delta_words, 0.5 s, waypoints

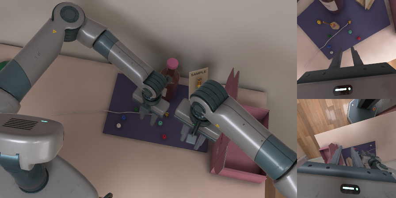R 190 995 405, 0 100 0, -83 0 55, 36. L 81 1276 607, -1 100 0, 83 0 -55, 36. Base. Camera 1411, 6 88 48, 100 -7 0

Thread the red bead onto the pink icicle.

R right 0 tipaway 0 L right 76 down 89 near 25 tipright 1 B500500500
